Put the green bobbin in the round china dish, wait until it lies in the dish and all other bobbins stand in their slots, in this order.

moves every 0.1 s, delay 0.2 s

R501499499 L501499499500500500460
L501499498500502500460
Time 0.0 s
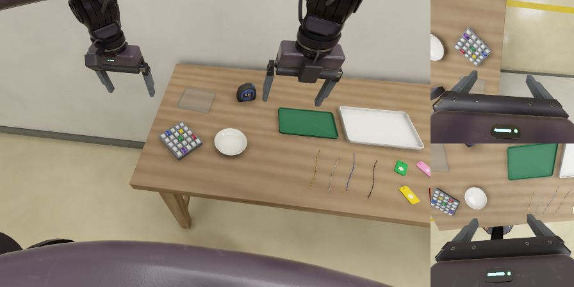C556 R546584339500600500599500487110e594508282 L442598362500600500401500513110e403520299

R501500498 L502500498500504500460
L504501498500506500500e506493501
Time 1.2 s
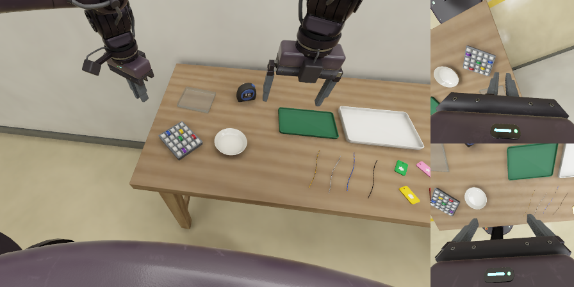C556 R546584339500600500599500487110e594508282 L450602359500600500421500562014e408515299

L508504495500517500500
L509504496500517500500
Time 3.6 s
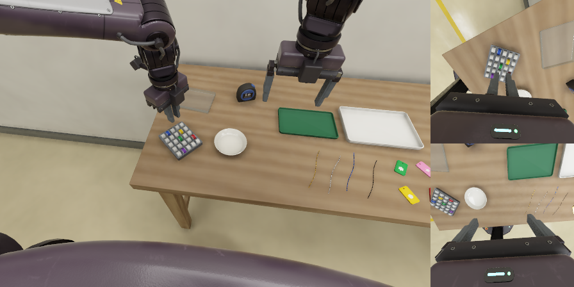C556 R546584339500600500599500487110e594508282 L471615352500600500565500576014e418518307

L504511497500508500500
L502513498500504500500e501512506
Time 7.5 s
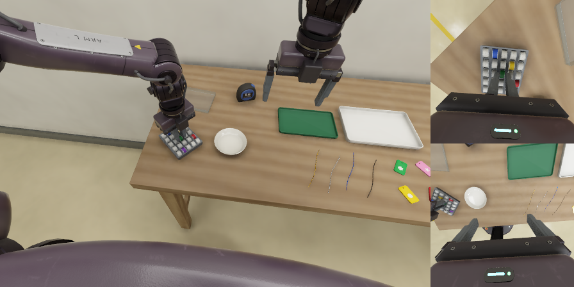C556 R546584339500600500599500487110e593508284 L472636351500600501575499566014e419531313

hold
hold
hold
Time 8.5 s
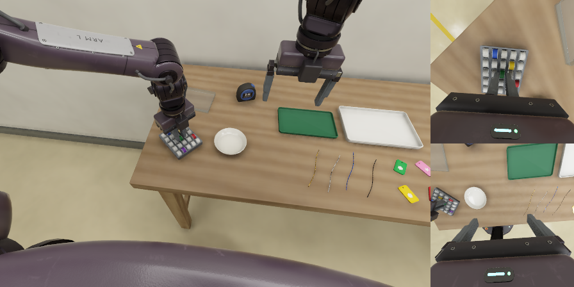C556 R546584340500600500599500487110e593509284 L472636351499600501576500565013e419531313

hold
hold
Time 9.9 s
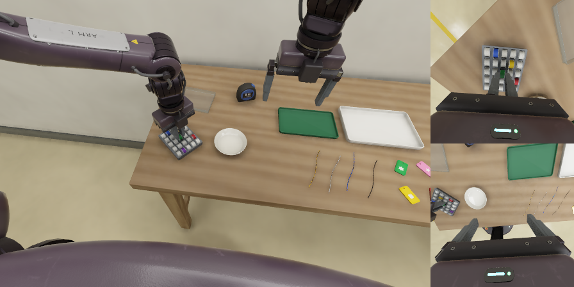C556 R546583339500600500599500487110e594508282 L472633350500600500576500565011e418529311

R500500499 L500489499
L500490499
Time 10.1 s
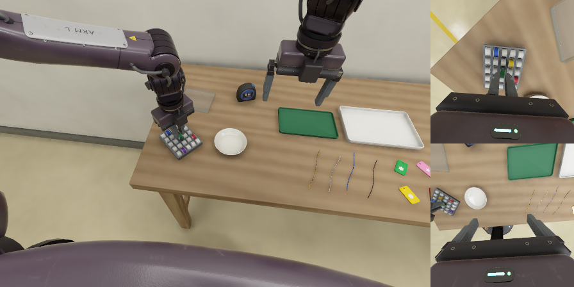C556 R546583339500600500599500487110e594508282 L472630350500600500576500566011e417528310

L500494499
hold
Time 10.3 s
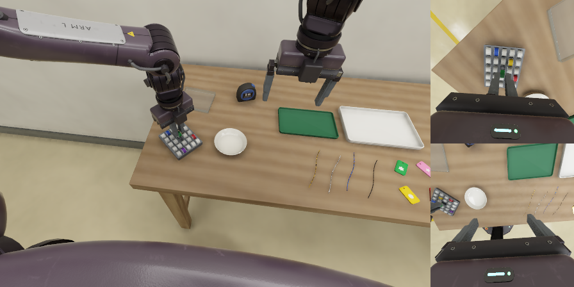C556 R546583339500600500599500487110e594508282 L472628350500600500576500565011e417527310

hold
hold
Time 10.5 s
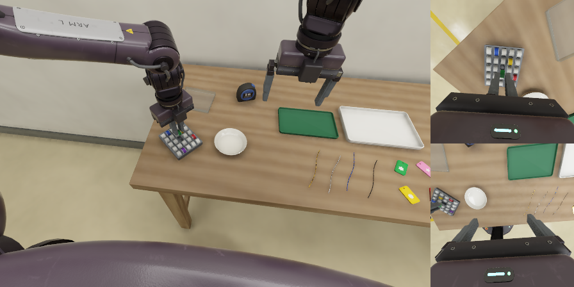C556 R546583339500600500599500487110e594508282 L472628350500600500576500565011e417526310

L500494499
L501489499
L505488498502500498500
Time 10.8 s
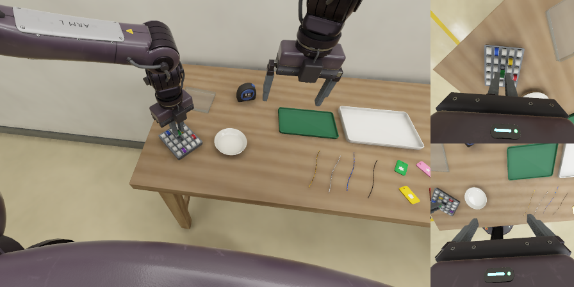C556 R546584339500600500599500487110e593508282 L472628350500600500576500565011e417526310

L510491497504500497500
L517494497506500494500
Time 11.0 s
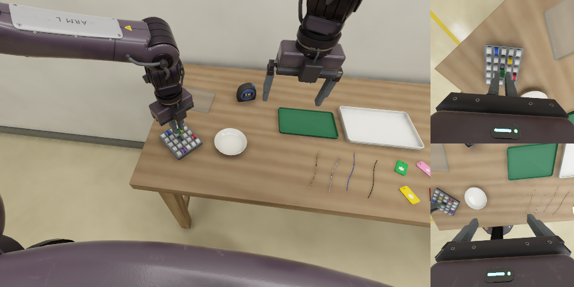C556 R546584339500600500599500487110e594508282 L472625350501600500576499565011e416525309

L524497497508500491500e492501497
L528499497509500489500
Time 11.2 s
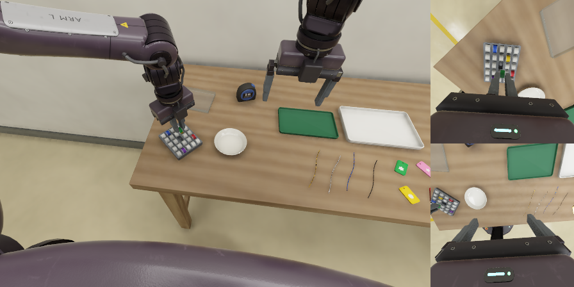C556 R546584339500600500599500487110e594508282 L475623349504600504576494565011e414525308

L531499496510500488500
L532499495511500487500
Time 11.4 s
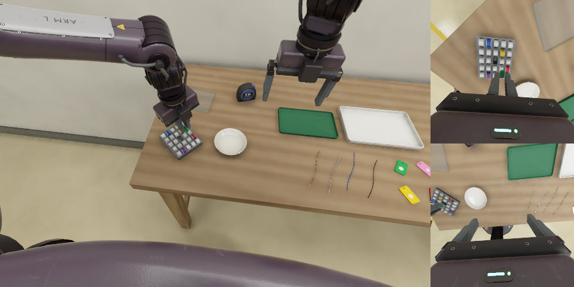C556 R546584339500600500599500487110e594508282 L481623349511599511575484565011e412526308

L532498496511500487500
L531498496510500488500
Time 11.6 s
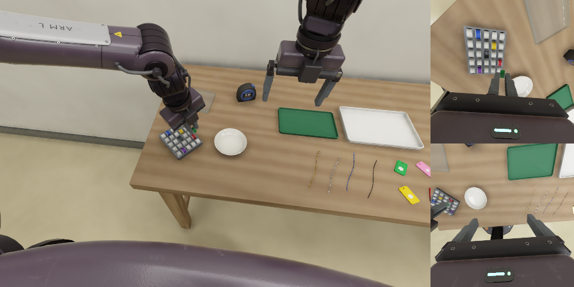C556 R546584339500600500599500487110e594508283 L488623348520596518573473563011e410528307

L531498495510500488500e499510502
L531498496511500488500e499509502
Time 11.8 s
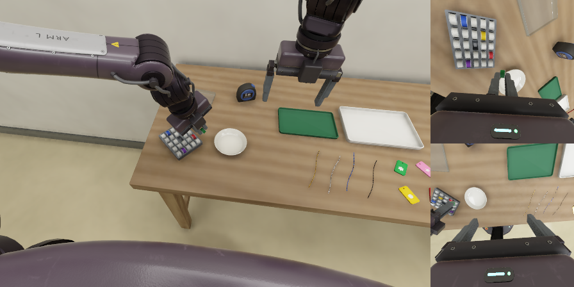C556 R546584339500600500599500487110e594508283 L495623348529592526570461560011e409531307

L530499496511500488500
L527502496510500488500
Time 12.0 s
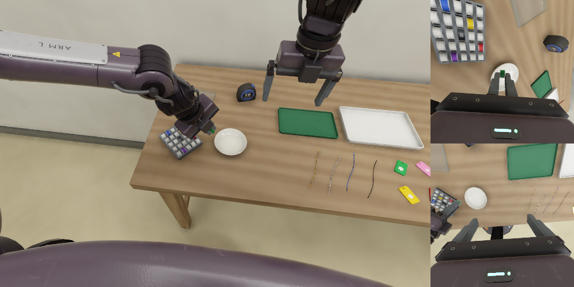C556 R546584339500600500599500487110e594508283 L502623347537587533566450557011e409532308

L521505496508501490500
L512510497505501494500
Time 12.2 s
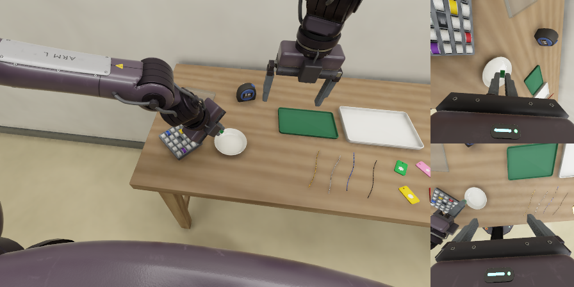C556 R546584339500600500599500487110e593508283 L508623347545580540561440552011e409536308

L506514498502500498500
L503514499
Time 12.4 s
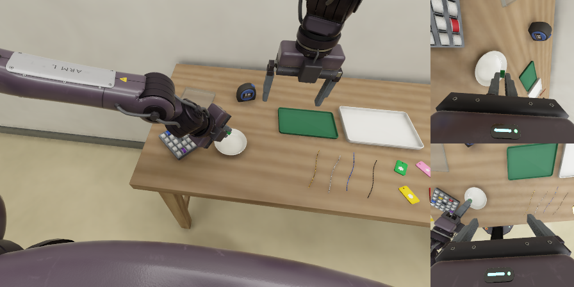C556 R546584339500600500599500487110e593508283 L512624346550575543557434549011e409539309

L501510499
L500505499
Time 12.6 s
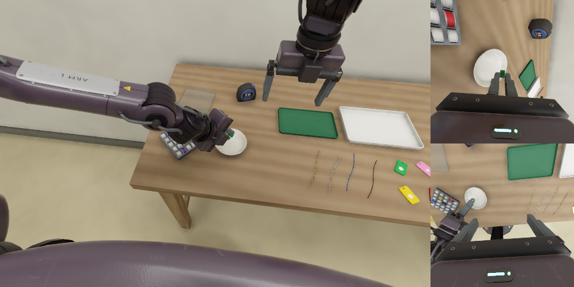C556 R546584339500600500599500487110e594508283 L513628346551574544556433548011e410541310

hold
hold
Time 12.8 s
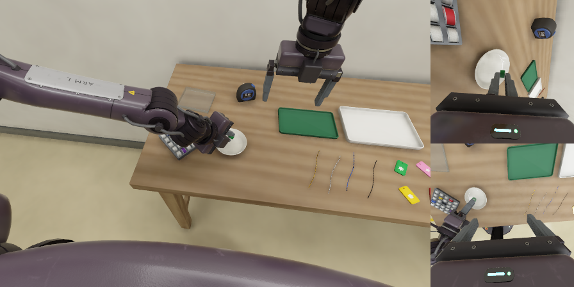C556 R546584339500600500599500487110e593508282 L513630346550574544556433548011e410542310

L500503498
L500506499
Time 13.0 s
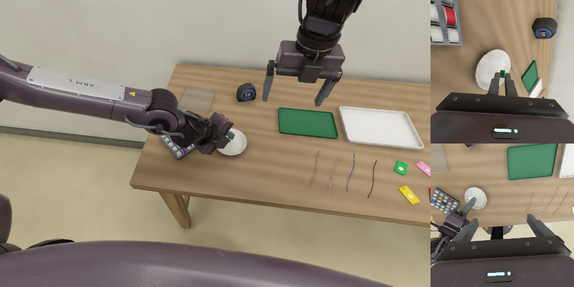C556 R546584339500600500599500487110e594508283 L513630346551574544556433548011e410542310

L499509499e504501502
L499509499e503504502
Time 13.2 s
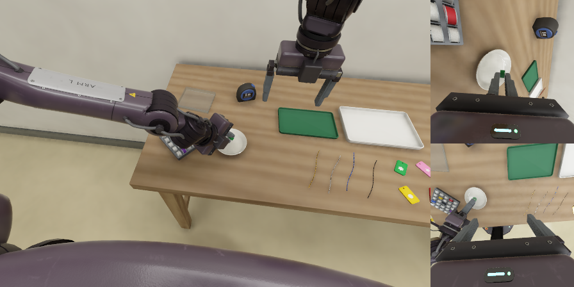C556 R546584339500600500599500487110e593508283 L513631346551574544556433548011e411543310

L500508499e503505502
L500506499
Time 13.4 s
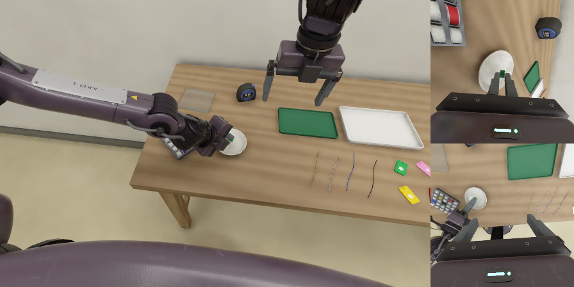C556 R546584339500600500599500487110e593508283 L513634346551574544556433548011e411544310

L500504499
L500502499
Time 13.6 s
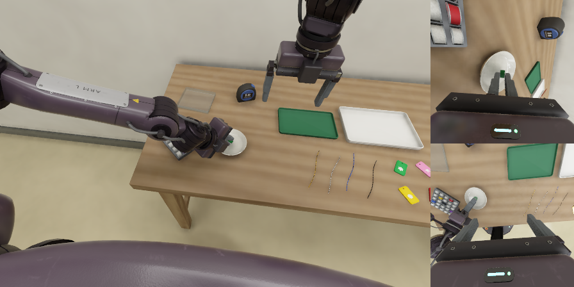C556 R546584339500600500599500487110e594508283 L513635346551574544556433548011e412545311

hold
hold
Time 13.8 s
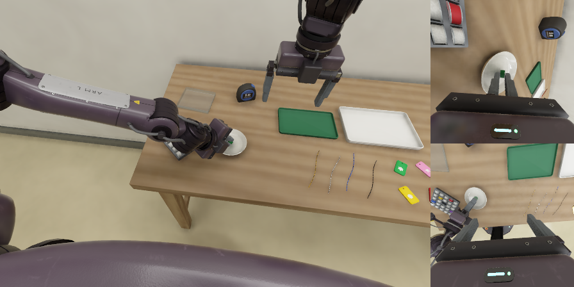C556 R546584339500600500599500487110e594508283 L513636346551574544556433548011e412545311

hold
L500499499500500500509
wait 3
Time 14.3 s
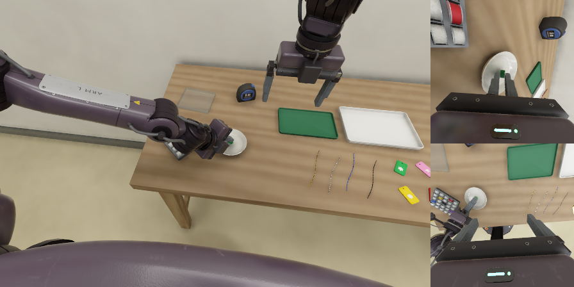C556 R546584339500600500599500487110e594508283 L513636346551574544556433549011e412545311

hold
hold
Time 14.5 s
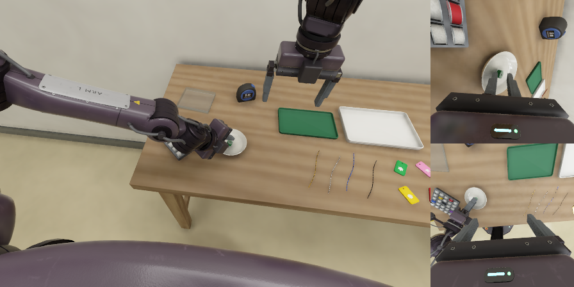C556 R546584339500600500599500487110e594508283 L513636346551574544556433549020e412545311

L500498499
L500495499
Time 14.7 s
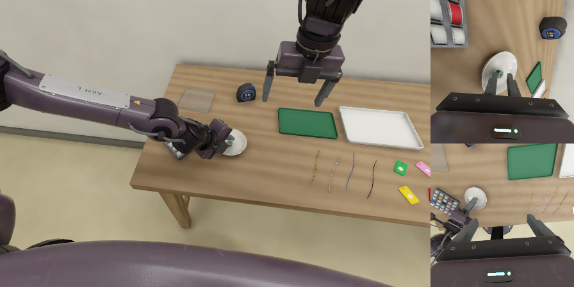C556 R546584339500600500599500487110e594508283 L513636346551574544556433549020e412545311

L500489498500500500540
L499483498500500500540
